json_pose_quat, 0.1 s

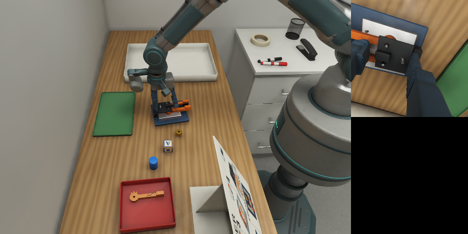R 624 174 55, 1 0 -100, 80 60 1, 64. Base. Camera 282 788 736, 27 -63 -73, -91 -42 3
{"arm": {"position": [0.624, 0.174, 0.055], "rotation": [0.006, 0.445, 0.896, 0.005], "gripper": 0.064}, "base": [0.000, 0.000, 0.000]}

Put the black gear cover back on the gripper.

{"arm": {"gripper": 0.065}}
